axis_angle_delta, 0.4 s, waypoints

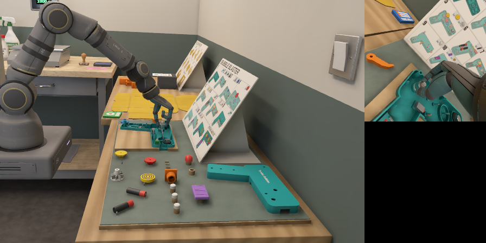R 513 150 43, -7 -1 -100, 100 3 -7, 8, tips 13 24 104, 13 51 105, 6 38 52. Base. Camera 451 -1063 442, 11 95 -30, 99 -9 5

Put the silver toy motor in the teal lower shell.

position: -0.2 0.1 -0.2; rotation: 0.12 -0.99 0.02 3.5; gripper: 0.0; thumb: 0.1 1.0 -0.3; index: 0.2 -0.9 -0.3; middle: 0.0 0.0 0.1
base: 0.0 0.0 0.0
